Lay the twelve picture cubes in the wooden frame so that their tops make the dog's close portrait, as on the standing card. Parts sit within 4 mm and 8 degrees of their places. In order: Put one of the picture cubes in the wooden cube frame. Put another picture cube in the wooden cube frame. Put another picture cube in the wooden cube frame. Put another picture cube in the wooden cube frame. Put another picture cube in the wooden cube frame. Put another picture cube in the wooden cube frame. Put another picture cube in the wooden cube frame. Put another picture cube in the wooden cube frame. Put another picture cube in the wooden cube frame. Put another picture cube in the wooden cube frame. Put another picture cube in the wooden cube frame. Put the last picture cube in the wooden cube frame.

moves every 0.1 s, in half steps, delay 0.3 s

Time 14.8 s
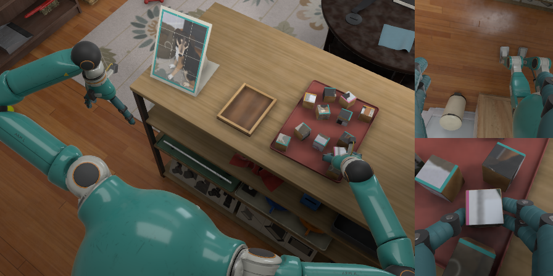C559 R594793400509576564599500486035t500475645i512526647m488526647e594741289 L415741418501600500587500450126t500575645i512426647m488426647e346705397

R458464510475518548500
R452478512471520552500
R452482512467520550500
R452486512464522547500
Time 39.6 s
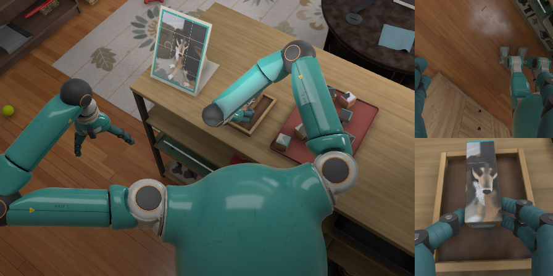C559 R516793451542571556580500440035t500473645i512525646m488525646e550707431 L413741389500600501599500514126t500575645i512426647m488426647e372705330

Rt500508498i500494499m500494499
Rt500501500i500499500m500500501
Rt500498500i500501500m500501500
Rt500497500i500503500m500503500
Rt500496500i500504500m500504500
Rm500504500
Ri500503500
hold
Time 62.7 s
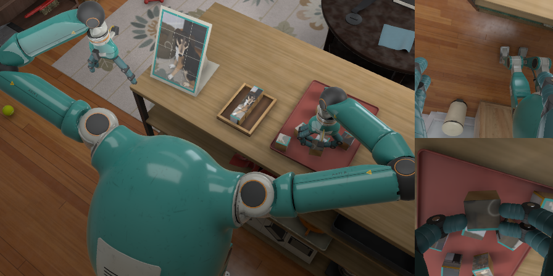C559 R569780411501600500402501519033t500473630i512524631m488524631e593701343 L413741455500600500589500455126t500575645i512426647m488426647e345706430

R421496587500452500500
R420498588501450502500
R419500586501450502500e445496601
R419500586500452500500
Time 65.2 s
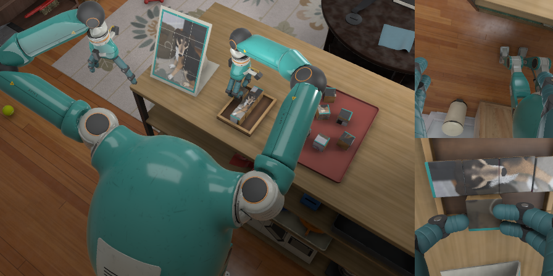C559 R516788468501600493440495420029t500475630i512517629m488525632e554711411 L413741455501600500589500455126t500575645i512426647m488426647e345706430

hold
hold
Rt500503499m500495498
Rt500501500m500499500
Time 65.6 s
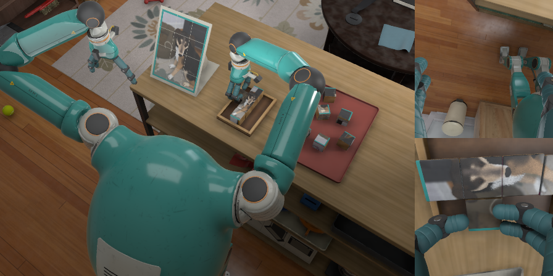C559 R516791468501600493440495420029t500475630i512517628m488525632e554712412 L413741455501600500589500455126t500575645i512426647m488426647e345705430

Rt500498500i500502500m500502500
Rt500497500i500503500m500503500
Rt500495500i500505500m500505500
Rt500495500i500509501m500504499
Rt500497500i500508502m500502499
Ri500507502m500500499
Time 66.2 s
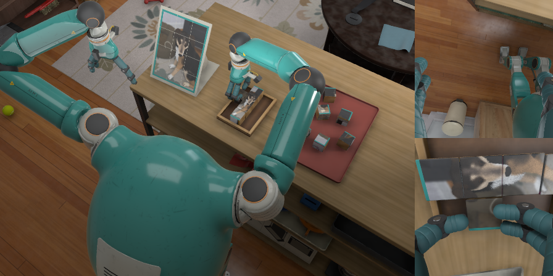C559 R516791468501600493440495420033t500473630i512519629m488527632e554712412 L413741455501600500589500455126t500575645i512426647m488426647e345706430

hold
hold
hold
R500496500
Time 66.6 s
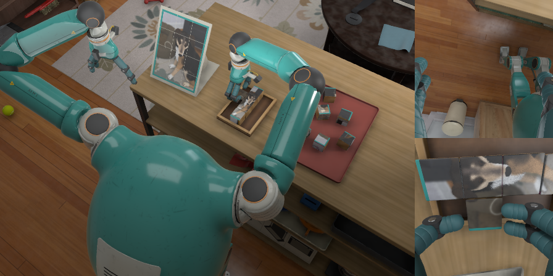C559 R516791468501600493440495420042t500470630i512528630m488529631e554712412 L413741455501600500589500455126t500575645i512426647m488426647e345706430

R515488495500496500500
R539478490500490500500e526478481
R568478484501484502500
R591484477503476503500
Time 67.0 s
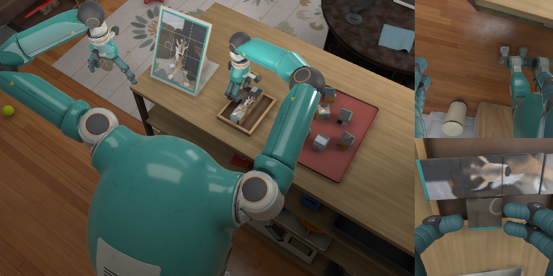C559 R518789468501600493442496419043t500470630i512529631m488529631e555712411 L413741455501600500589500455126t500575645i512426647m488426647e345706430

R606490472501472504500
R608490472501472502500
R607492474501472502500
R607494474501472502500
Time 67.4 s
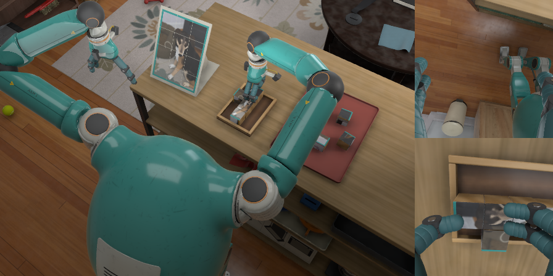C559 R536786463501600495455496411043t500470630i512529631m488529631e568709401 L413741455501600500589500455126t500575645i512426647m488426647e345705430

R610500474501472502500
R610504474504472502500e544506446
R607508474504472502500e539508448
R607512474503472500500e533512453
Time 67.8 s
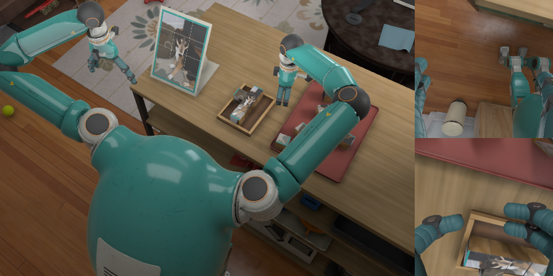C559 R560785457500600497476497403043t500470630i512529631m488529631e580710389 L413741455501600500589500455126t500575645i512426647m488426647e345706430

R595512478503476500500e525512462
R569514482501482502500e517512474
R542510490500488500500
hold
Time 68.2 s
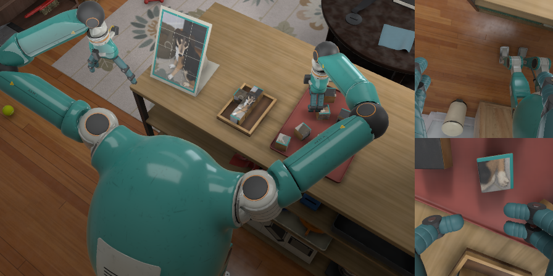C559 R585787450500600500497500400043t500470630i512529631m488529631e587712379 L413741455501600500589500455126t500575645i512426647m488426647e345705430

hold
hold
R500500500
hold
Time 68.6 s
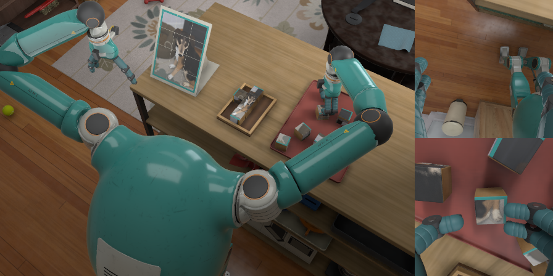C559 R589788449500600500501500400043t500470630i512529631m488529631e589713377 L413741455501600500589500455126t500575645i512426647m488426647e345705430

R498500491
R494502484
R495504488
R499506496
R502512499
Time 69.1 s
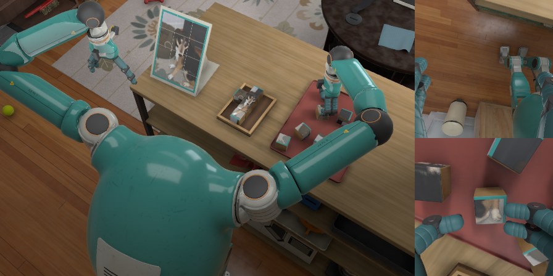C559 R588789448500600499501499400043t500470630i512529631m488529631e589713375 L413741455501600500589500455126t500575645i512426647m488426647e345705430

R500518500
R500518500
R500514500
hold
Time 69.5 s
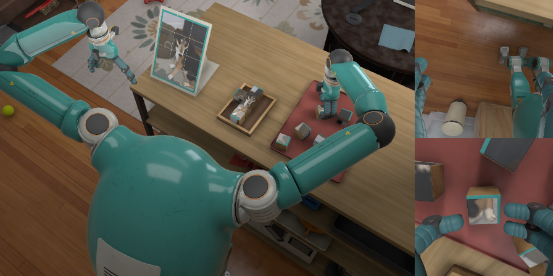C559 R588791447500600500501500400043t500470630i512529631m488529631e590714375 L413741455501600500589500455126t500575645i512426647m488426647e345705430

hold
hold
Rt500507500i500495500m500491500
Rm500490500
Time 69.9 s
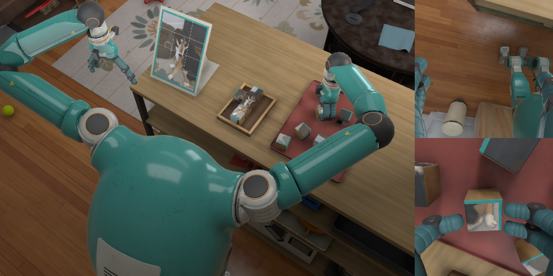C559 R588793447500600499501499400043t500470630i512529631m488529631e590715376 L413741455501600500589500455126t500575645i512426647m488426647e345705430

Ri500495500m500495500
Rt500499499i500500499m500499499
Rt500501498i500499499m500497498
Rt500502498i500498499
R500498500t500503499
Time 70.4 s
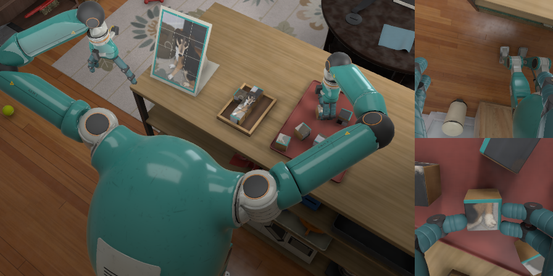C559 R588793447500600500501500400035t500473630i512525631m488525632e590715376 L413741455501600500589500455126t500575645i512426647m488426647e345705430

R500490500i500497499
R489480499500504500500t500503499
R465472496502510499500t500504499m500496499
R437470491500518500500i500497499
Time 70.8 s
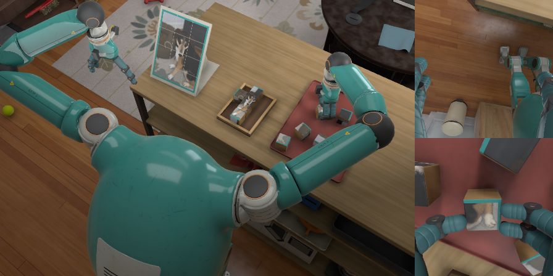C559 R588792447500600499501499400034t500473629i512524630m488524630e590714375 L413741455501600500589500455126t500575645i512426647m488426647e345705430

R414470490500524500500t500505498i500496499
R402470487500526500500t500506498m500495499e487468509
R399472487500528500500i500495499
R399476487497530500500m500494498
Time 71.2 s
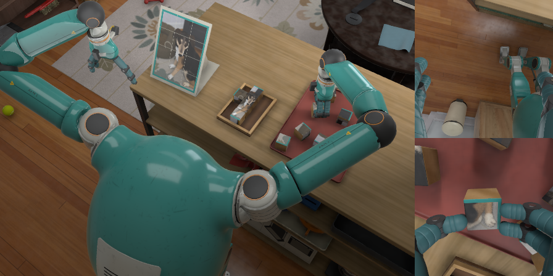C559 R575786446500600500488500401034t500473630i512524630m488524631e589710375 L413741455501600500589500455126t500575645i512426647m488426647e345705430

R399480487497528500500
R399484487500528500500
R399488487500528500500
R399492487500528500500e463478540
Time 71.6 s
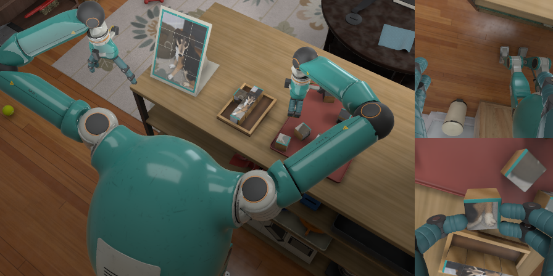C559 R555781444501600499470500405033t500474630i512524631m488524631e585704379 L413741455500600500589500455126t500575645i512426647m488426647e345705430

R399498487500530500500e459480544
R414500490498526501500e462484538
R435502493498518501500
R462504496500512500500
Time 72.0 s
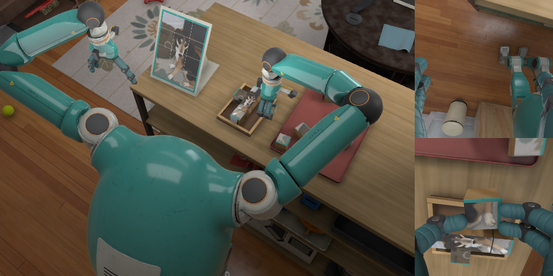C559 R529779441501600500448500415033t500473630i512524631m488524631e577700388 L413741455500600500589500455126t500575645i512426647m488426647e345705430

R485502497
hold
hold
hold
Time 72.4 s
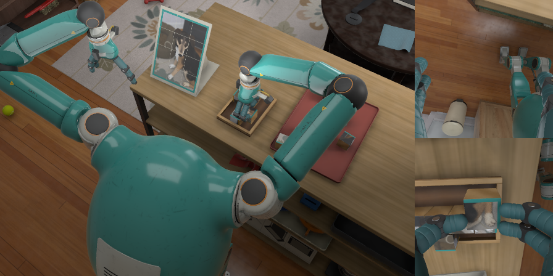C559 R520779440501600499440500420033t500473630i512524631m488524631e572698393 L413741455501600500589500455126t500575645i512426647m488426647e345705430

R500502500500498503500
R500508500
R500516500
R500524500
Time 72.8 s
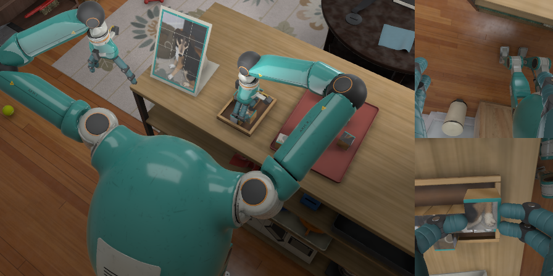C559 R520779440500600499440500420033t500473630i512524631m488524631e572698392 L413741455501600500589500455126t500575645i512426647m488426647e345705430

R498532501
R497534503
R497530503
R498526501501500502500
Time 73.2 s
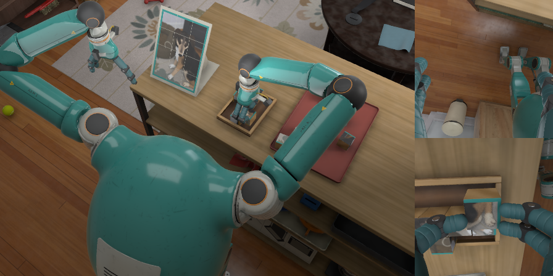C559 R520783440499600499440499420033t500473630i512524631m488524631e572701394 L413741455501600500589500455126t500575645i512426647m488426647e345705430

R499520498
R499514498
R499508498
hold
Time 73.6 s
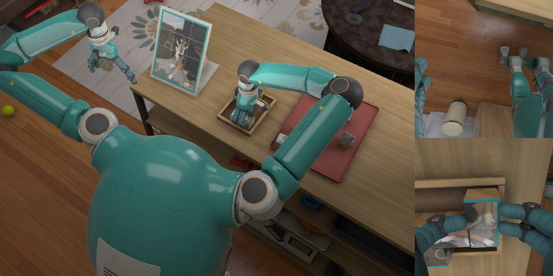C559 R519790440499600500440499420033t500473630i512524631m488524631e572704395 L413741455501600500589500455126t500575645i512426647m488426647e345705430

hold
Rt500503499i500497499m500497499
Rt500500499i500499500m500499500
Rt500498500i500502500m500502500
Rt500497500i500503500m500503500
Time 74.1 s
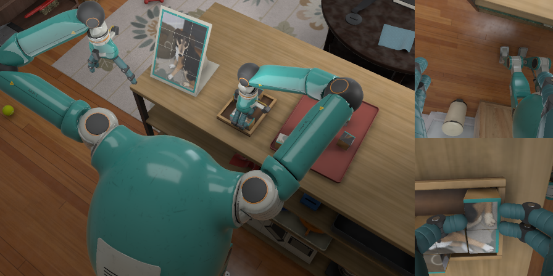C559 R519791440499600500440499420034t500473630i512524631m488523631e572705396 L413741455501600500589500455126t500575645i512426647m488426647e345705430

Rt500496500i500505500m500505500
Rm500505500
Rt500499500
hold
hold
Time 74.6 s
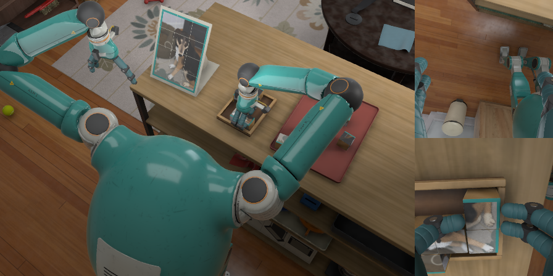C559 R519791440499600500440499420042t500469630i512528631m488528631e572705396 L413741455501600500589500455126t500575645i512426647m488426647e345705430

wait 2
R500496500
R514488498500502500500
R537480491500506500500
R565476483499512498500
R591478477499518498500e546486434
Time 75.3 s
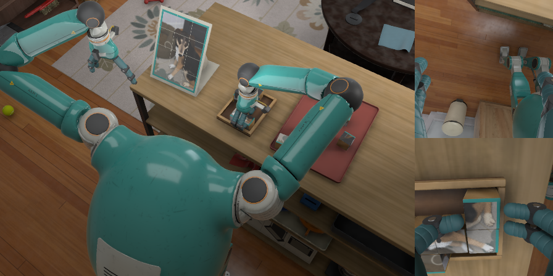C559 R519790440499600500440499420043t500470630i512529631m488529631e573704395 L413741455501600500589500455126t500575645i512426647m488426647e345705430

R605484475500520500500e550490423
R605490475500520500500e547500423
R605500475500520500500e542506424
R607510474500520497500e535510430
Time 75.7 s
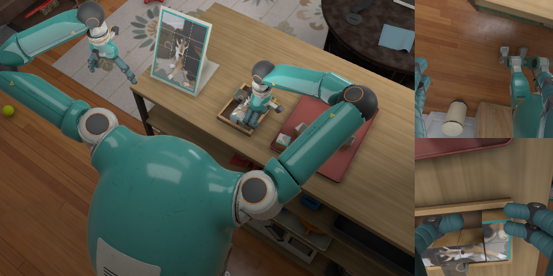C559 R536786436499600500432499427043t500470630i512529631m488529631e583702381 L413741455501600500589500455126t500575645i512426647m488426647e345705430

R595512478500516497500
R571516484499512498500
R542512490500508500500
R516506497
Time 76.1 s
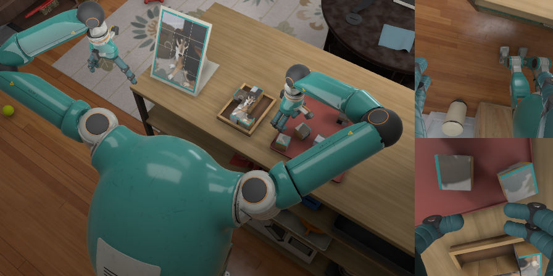C559 R559786430500600500422500438043t500470630i512529631m488529631e591704365 L413741455501600500589500455126t500575645i512426647m488426647e345706430

hold
hold
R500510503
R500520506
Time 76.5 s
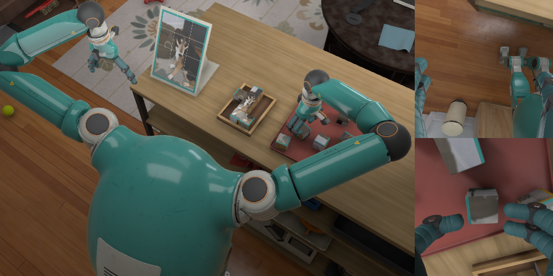C559 R567788428500600500419500441043t500470630i512529631m488529631e592705362 L413741455501600500589500455126t500575645i512426647m488426647e345706430

R500522503
R498518501
R500510500
hold
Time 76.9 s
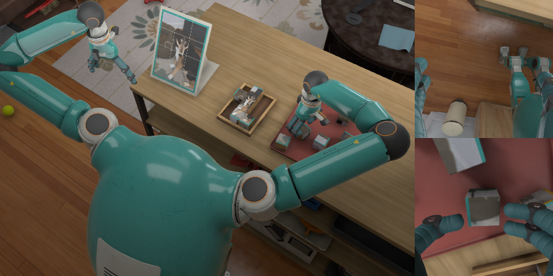C559 R567792429500600500419500441043t500470630i512529631m488529631e592707364 L413741455501600500589500455126t500575645i512426647m488426647e345706430

hold
hold
Rt500507500i500495500m500494500
hold
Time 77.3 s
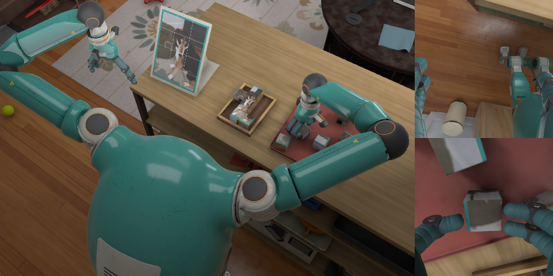C559 R567793429500600500419500441043t500470630i512529631m488529631e592707364 L413741455501600500589500455126t500575645i512426647m488426647e345706430

Ri500495500
Rt500499499i500499499m500499499
Rt500501498i500498499m500498498
Rt500502498m500497498
R500498500t500503498i500498499
R500490500t500503499i500497499m500498500
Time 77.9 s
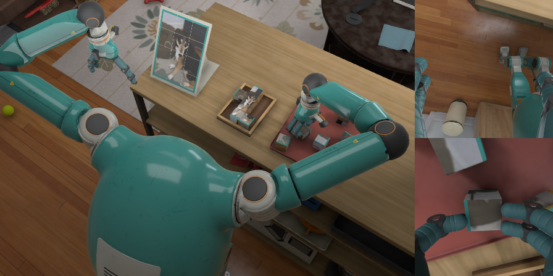C559 R567793429500600500419500441036t500473630i512526630m488526631e592707364 L413741455501600500589500455126t500575645i512426647m488426647e345706430

R490482506500490500500
R469474516500472500500m500498500
R447470527500450500500t500504499i500497499m500497499e480486541
R428470539499432498500i500496499m500496499e472480556
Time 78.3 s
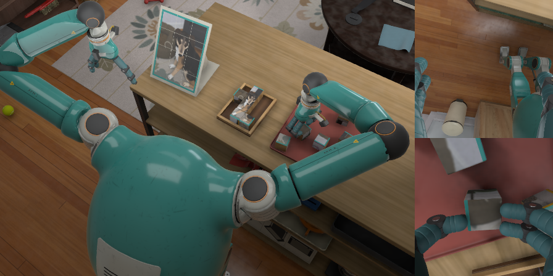C559 R566791429500600500421500439034t500474629i512525630m488525630e592706364 L413741455501600500589500455126t500575645i512426647m488426647e345706430

R417470545500422500500t500505499
R414472548500420500500t500506498i500495499m500495499
R415476545500420500500
R414476548500420500500m500495498
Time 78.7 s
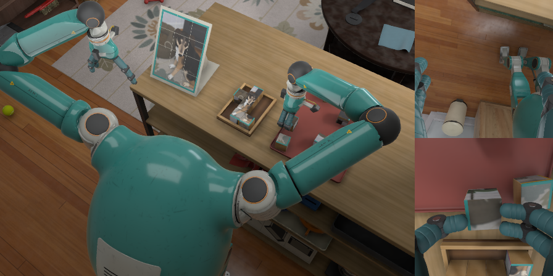C559 R551784437500600500458500409034t500474629i512525630m488524631e586703375 L413741455501600500589500455126t500575645i512426647m488426647e345705430

R414478548498420501500e445496568
R413480546498418501500
R415484545500418500500
R413490546501420502500
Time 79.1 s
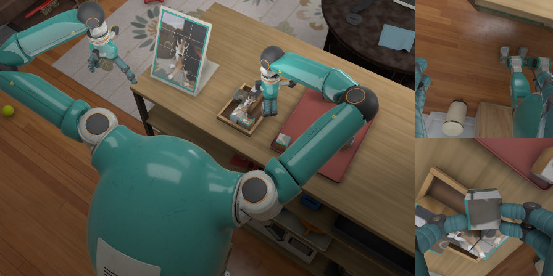C559 R532779448500600499518499402033t500474630i512524631m488524631e576703391 L413741455500600500589500455126t500575645i512426647m488426647e345705430

R425502541501430502500
R444514530500448500500
R468516518500468500500
hold
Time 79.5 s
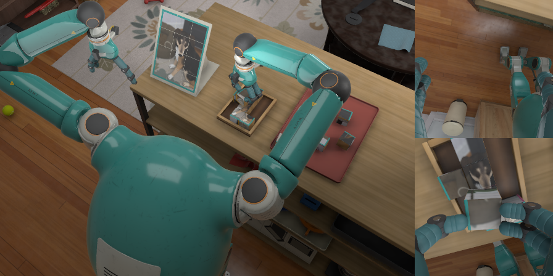C559 R514777458500600500570500429033t500474630i512524631m488524631e563705404 L413741455500600500589500455126t500575645i512426647m488426647e345705430

R498500501501498502500
hold
hold
R495504497502500499500
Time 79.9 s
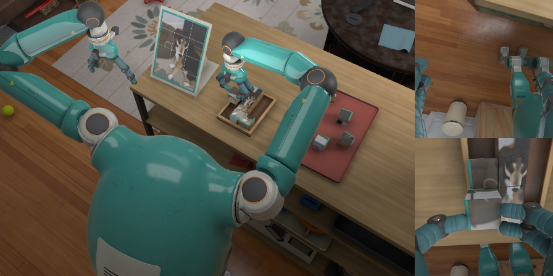C559 R510779460500600500579499439033t500474630i512524631m488524631e560708407 L413741455501600500589500455126t500575645i512426647m488426647e345705430

R489508494
R490516495
R499524498
R507532499e501506502
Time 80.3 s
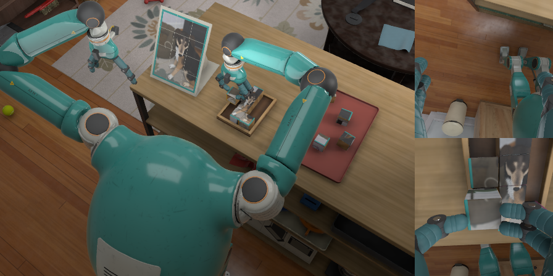C559 R508780459501600501580500439033t500474630i512524631m488524631e559708407 L413741455501600500589500455126t500575645i512426647m488426647e345705430

R510534499e501508502
R507530499e501516504
R502526499
R500518500
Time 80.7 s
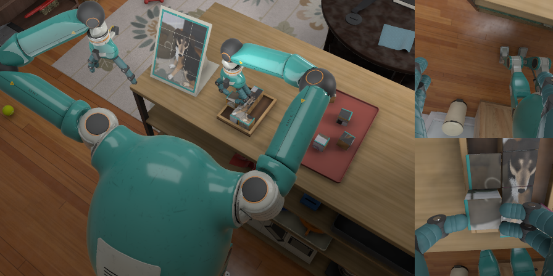C559 R509786459501600500580499439033t500474630i512524631m488524631e559710408 L413741455501600500589500455126t500575645i512426647m488426647e345705430

R500516500i500493497m500494498
R498514501
hold
hold
